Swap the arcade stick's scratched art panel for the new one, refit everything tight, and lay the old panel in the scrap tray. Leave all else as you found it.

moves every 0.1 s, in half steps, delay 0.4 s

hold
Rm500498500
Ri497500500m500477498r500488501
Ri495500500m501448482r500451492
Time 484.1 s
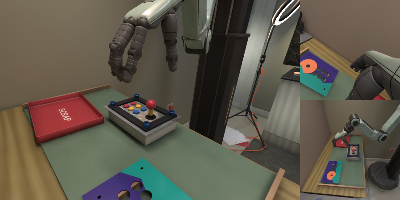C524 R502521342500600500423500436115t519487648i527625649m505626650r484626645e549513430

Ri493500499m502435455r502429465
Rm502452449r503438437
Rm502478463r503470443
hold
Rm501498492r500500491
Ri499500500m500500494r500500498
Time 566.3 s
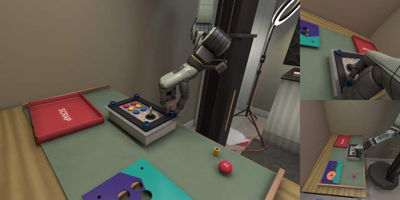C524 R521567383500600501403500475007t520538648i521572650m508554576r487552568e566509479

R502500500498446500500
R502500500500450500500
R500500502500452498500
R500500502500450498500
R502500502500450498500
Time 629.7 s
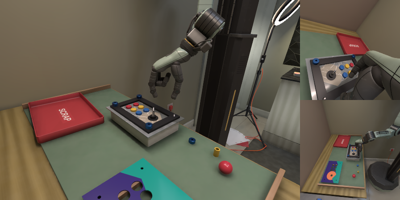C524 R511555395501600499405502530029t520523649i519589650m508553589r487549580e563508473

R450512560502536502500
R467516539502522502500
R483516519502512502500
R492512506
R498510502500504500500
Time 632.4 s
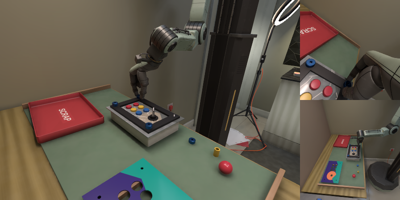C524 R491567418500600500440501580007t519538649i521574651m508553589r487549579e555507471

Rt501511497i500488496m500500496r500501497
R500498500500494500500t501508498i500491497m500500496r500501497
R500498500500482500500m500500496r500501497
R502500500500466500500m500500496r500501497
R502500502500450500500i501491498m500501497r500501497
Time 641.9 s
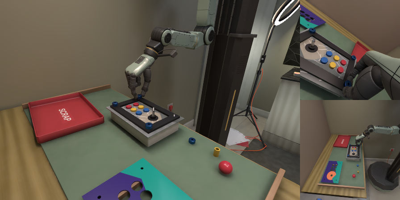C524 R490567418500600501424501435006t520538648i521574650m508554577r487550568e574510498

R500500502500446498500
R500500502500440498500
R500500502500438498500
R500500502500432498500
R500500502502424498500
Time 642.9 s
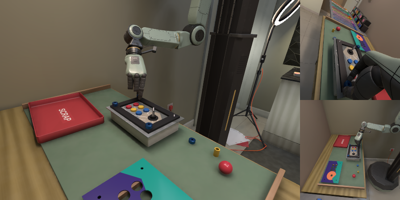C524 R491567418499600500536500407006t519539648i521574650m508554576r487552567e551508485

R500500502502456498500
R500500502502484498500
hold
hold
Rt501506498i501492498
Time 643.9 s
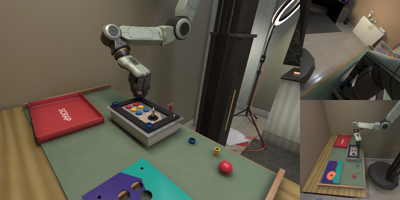C524 R491567418500600500587500452007t518538648i521574650m508554576r487552567e535502473

R500500500500576500500t501496500i499503500
R500502500500586500500t500497500i499504499
R500502500500586502500
R500500500500580502500
R500500500498576502500m500500501r500499501
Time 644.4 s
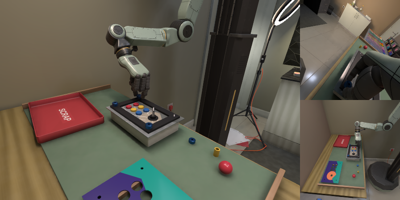C524 R491567418500600501562500421010t519536649i521576651m508554576r487552567e545507481

R500500500498568502500m500499507r500498506
R502500500500560502500t501500500i500499500m500498509r500496508
R500500500500556502500m500499508r500498509
R500500500500556502500m499501505r500499506
R502500498500554502500m499501504r500500504
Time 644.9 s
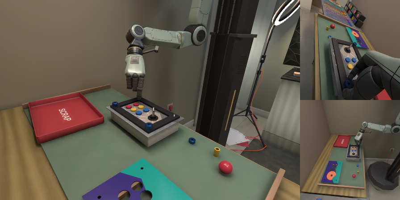C524 R490567418501600500482501402014t519534649i520580650m508553577r487551569e565510491

R502502498500550502500r500500503
R500500500500548502500m500500503
R500500500500548500500
R500500500500548500500m500500502
R500500500500548500500
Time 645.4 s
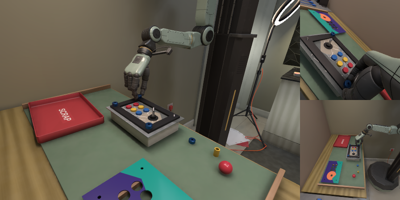C524 R491567418500600500435500424014t519534649i520579650m508553587r487548579e574510498

R500500500500548500500
R500500498500550500500
R500500498500550500500
R500502500502554500500
R500500500502560500500
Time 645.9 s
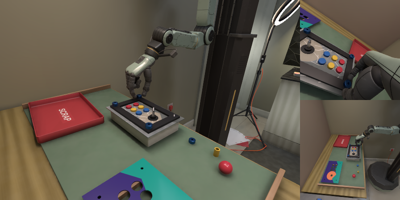C524 R491567418501600500410500457013t519534649i520579650m508552589r487549580e573510499

R500500498500564500500
R500500498500570500500
R500500500502576498500
R500500498502580498500
R500500498502576498500
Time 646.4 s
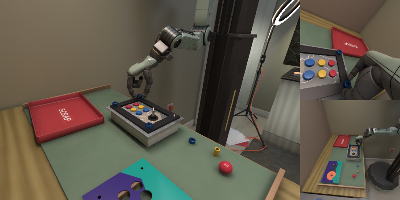C524 R491567418500600499401500516013t519534649i520579650m508552589r487549580e567510491

R500500500502566498500
R500500500500540498500
hold
hold
hold
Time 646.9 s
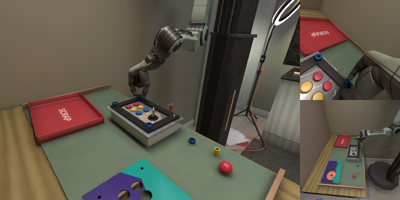C524 R491567418499600500431500572013t519534649i520579650m508552590r487549580e557507473

Rt500501500
R500500500500496500500t500504500i500497500
R500500500500492500500
R500500500500490500500t500504500i500497500
R500500502500480500500t500499500i501496500
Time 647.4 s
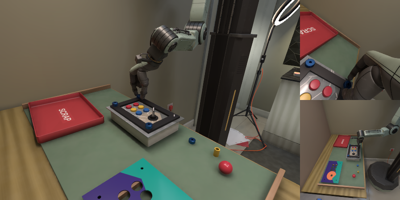C524 R491567418500600499440500580013t519534649i520579650m508552590r487549580e556507471

R500500502500466500500
R500502500500446500500i500496501
R500500500500428500500t500501500i499500500
R502500502500422500500t500506499i500496499m500500499r500500499
R502500500498424500500t500511498i501492497m500500496r500500496
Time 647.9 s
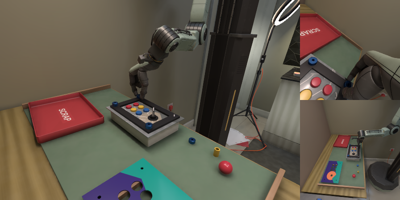C524 R490567418500600500429500571009t520536649i521575650m508552590r487549580e558508475

R500500500498428502500t501513496i502488496
R500498498498436502500i502488496m500500496r500500496
R500498494496442500500m500500496r500500497
R500498490496444500500m500500496r500500497
R501498486496444500500m500500496r500500497
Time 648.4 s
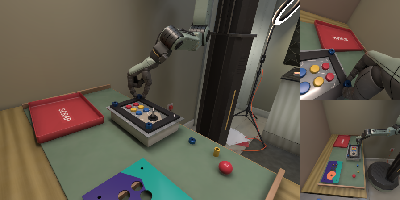C524 R491567419501600501400501505007t520538648i521575650m508553587r487549577e568510493

R503498484498446500500t500508498i502487496m500500496r500501497
R505498486498450498500m500500496r500501497
R505498486496466498500m500500497r500501497
Ri502489497m500500497r500501497
Rt501503499m500501497
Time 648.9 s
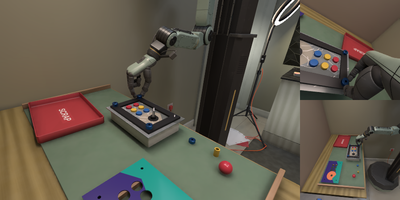C524 R490567420500600502411501454000t520544646i521574650m508553581r487549572e574510499

Rr500501498
R504496494t501504500i501492498r500501499
hold
R500500500500500500500
Rt502506499i501493498
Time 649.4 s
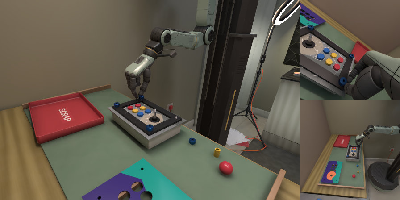C524 R490567418500600501419500441000t518547646i522566648m508554576r487551568e574510499

Ri501493498
hold
Rt502506498i501492497
hold
Rt502503499i501495498m500500501r500500501
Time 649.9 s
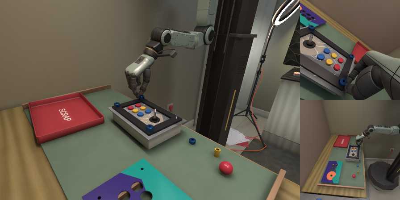C524 R490567419499600501419500441000t519549647i522565649m508554576r487551567e575510499

R502498500498504498500t501494501i499505501m500499506r500498506
R502498500498508498500t501484502i498514501m500499511r500498510
R504500498498512498500t501482502i498516501m500499508r500500508
R504500498500518500500t500485501r500499507
R506500498500526500500t500493501m500500503
R508500496500536500500t500498500
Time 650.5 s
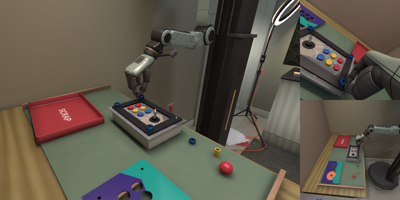C524 R490567419500600500417500444003t519540648i521572649m508553584r487549575e575510499

R510500494500546500500
R508498494500552500500t500501500m500500502
R506498492500556500500m500500502
R506500492500558498500
R504500492502564498500
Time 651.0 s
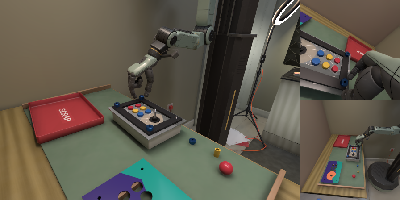C524 R493567418500600499403500475017t519531649i520581650m508552588r487548580e573510499

R502500492502572500500
R500500492502576500500
R500500494502580498500
R500500498500576498500
R498500500500568498500
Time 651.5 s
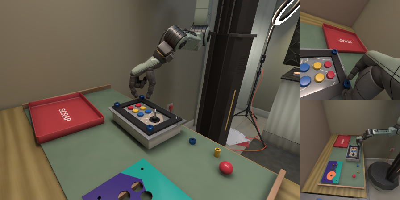C524 R494567416499600499405500530017t519531649i520582650m508552589r487548580e565510487

R498500500502552498500
R500500500502532498500
R500500500500516498500
R500500500500506498500
hold
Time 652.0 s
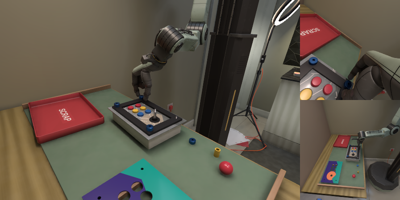C524 R493567415499600499443500582017t519531649i520582650m508552589r487548580e556506469

hold
Rt500501500i500501501
R500502502t500505500i500498501
Rt500506500i500496500
Ri500493500
R498500500t500505500i501493500
Rt500505500i501494500
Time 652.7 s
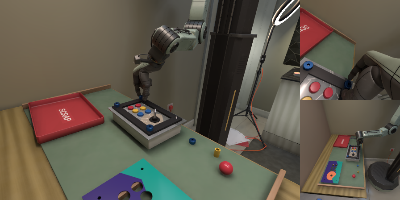C524 R493567415500600500449500586016t519532649i520582651m508552589r487548580e554505467

R500500500t500500499i501493500
Rt501504499i501495499
Rt501509497i501490497m500500497r500500497
Rt501516496i502485495m500499496r500500496
Rt501516495i502485494
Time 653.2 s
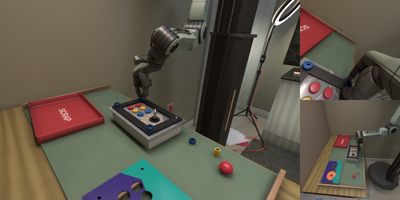C524 R493567415500600500449500586007t519537649i521575651m508552589r487548580e554505467

Rt502517495i503484494m500500496r500500496
Ri503484495m500500496
Rm500500496r500500497
Rm500500496r500501497
R496500502
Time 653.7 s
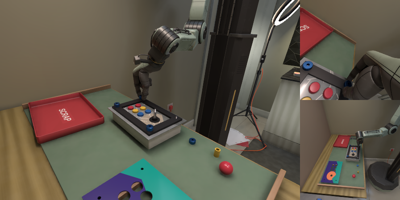C524 R493567415500600500449500586005t519538648i521573650m508552586r487548576e554505467

R494500504m500500496r500501497
R490500506
R488500508502500500500m500501497r500501497
R484500511i501487495
R482500513500500500500
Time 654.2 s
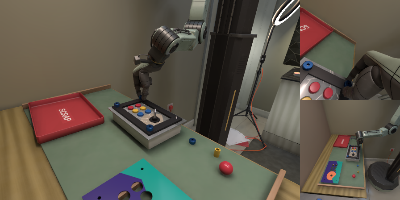C524 R493567416500600500449500586006t519538649i522572650m508552579r487549571e554505467

R481500515t505521495i501492497m500501499r499502499
R481502517t506522495i501495499
R481502519t505523494i500497499
R487502517
R495500514t497517495i501495498
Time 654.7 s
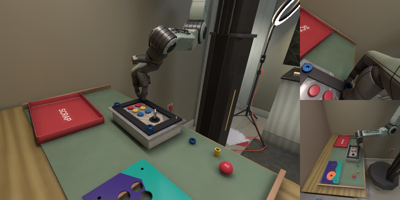C524 R491567417501600500449501586009t518532650i522565648m508553576r487551568e553505467

R500500510i501494498
R502500504i501494498
R504500502t496508497i501494498
Rt496508497
R500500502500500500500
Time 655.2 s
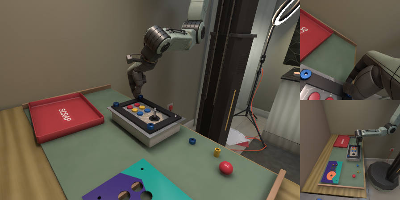C524 R487567419500600500449500586000t525547647i523562647m508554576r486552567e552505468

hold
hold
hold
Ri501494498
Rt497505498i501496499m500500499r500500499
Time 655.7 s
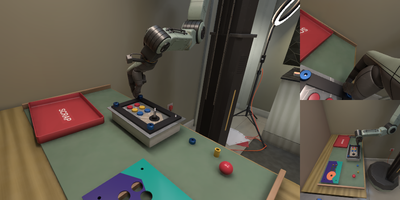C524 R487567419500600500449500586000t525548647i523562647m508554576r486552567e552505467

Rt495494502i499508503m499499514r501496513
Rt495496502i499505503
hold
R504500500t495498501i500498500r500500503
Rt495495501i500498500
R502498500t494491501i499506500
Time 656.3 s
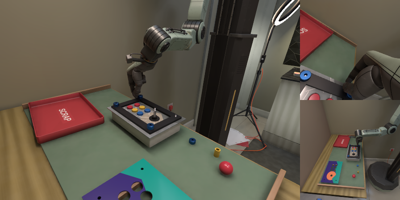C524 R487567419500600500449500586000t524547647i522568651m508552588r487548579e552505467

R500492498t494485501i499510500
R500484498t493480501i498512500
R502482498t493477500i499512499
R504486500t495482500i499508500
R506490500500496500500t500497500
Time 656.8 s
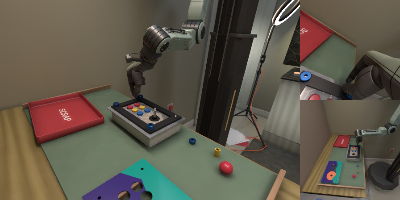C524 R486566419500600500449500586000t523544648i521571650m507553590r487548580e552505467

R510494500500492500500t503505500
R514496497500490500500t503508500
R518498495500490500500
R520502495500488500500
R516504495500490500500
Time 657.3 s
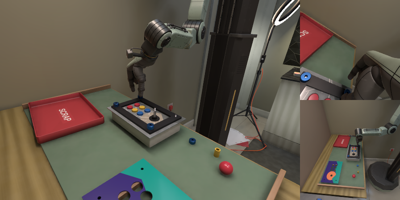C524 R488562418500600500447500585025t517524648i520583650m508553590r487548580e553506468

R510508496500492500500
R506512496500494498500
R504514500
R500514500500500500500
R500512500
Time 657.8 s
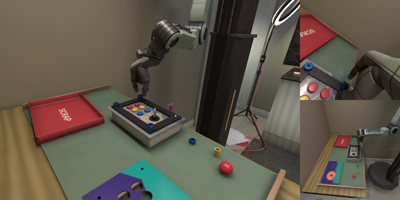C524 R492563417500600500438500579020t519529648i520583650m508553590r487548580e556507471

R500508500
R500506500
hold
hold
hold
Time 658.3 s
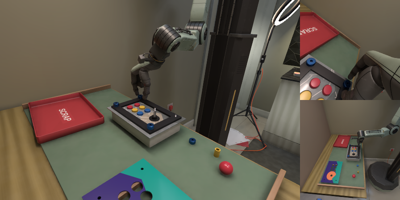C524 R492567417500600500438500578020t519529648i520583650m508553590r487548580e556507471

hold
R498500502t500501500i500497500
R496500502t500503500i500494500
hold
Rt500504500i500494500
Rt500504500i501494500
R500500500i501494500
Rt500504500i500499499
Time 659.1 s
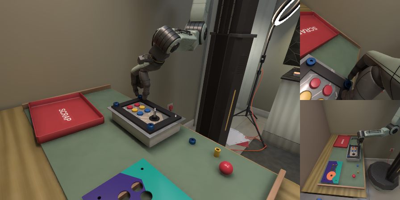C524 R492567417500600500438500578017t519531648i520579650m508553590r487548580e556507471

Rt500504500i500499499
Rt500504500
Rt501502499i501494499m500499499
Rt501506498i502489497m500499497r500501497
Rt501510497i502485496m500500496r500500496
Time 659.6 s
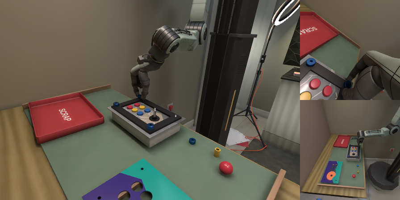C524 R492567417500600500438500578009t519536648i521574650m507553590r487548580e556507471

Rt501511497m500500496
Rm500500496r500500497
Rm500500496r500500497
R500500498500492500500r500500497
R500500498500482500500m500500496r500500497
R502500500500468500500r500501497
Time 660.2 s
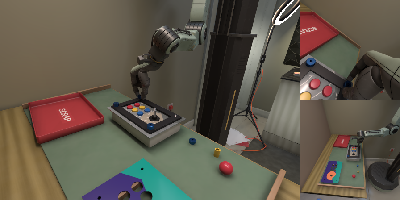C524 R492567417500600500438500578007t519537648i521572650m508553585r487548576e556507471

R502500500498450500500m500500496r500501497
R500500500498432500500
R500500500498420502500m500500497r500501497
R502500500498422502500m500501497
R502500500500430500500
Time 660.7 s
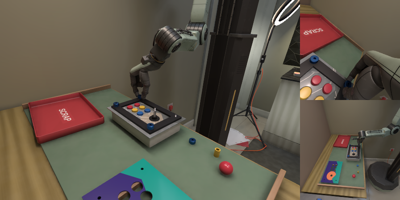C524 R492567417500600500424500565007t520537648i521573650m508553580r487549571e560508478

R500500498498434500500t499509498r500502499
R500500494498436500500t499510497
R502500490496442500500
R504500488496446500500
R503500486496446500500t500508498i503484495
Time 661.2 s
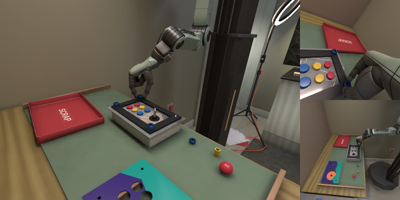C524 R492567418500600501400500502007t522538648i521574651m508554576r487550568e569510495

R503500486498448500500
R506498488498450498500
R508498490496466498500t501504499
R508498490t501503499i502488496
hold
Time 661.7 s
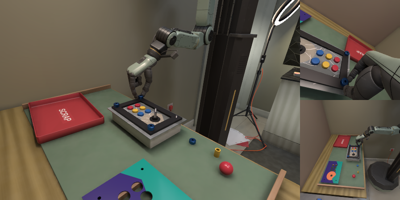C524 R491567419499600501413500451000t520544646i521572650m508554576r487552567e574510499

hold
R502500500500500500500
hold
Rt502504500
hold
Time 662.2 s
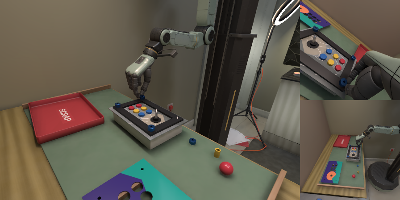C524 R491567418499600500424499435000t518546646i522565649m508554576r487552567e575510499

hold
R500500500500500500500t502505499i502492498
hold
Ri501492498
Rt502505498i501491497
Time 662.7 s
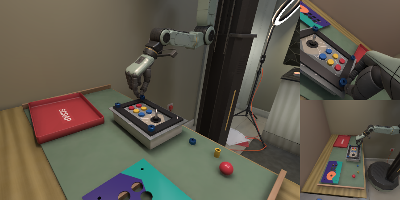C524 R491567418499600500424499435000t519547646i522564648m508554576r487552567e575510499

R500500500500500500500t501505498
Ri501491497
hold
R502500500
R500500500
hold
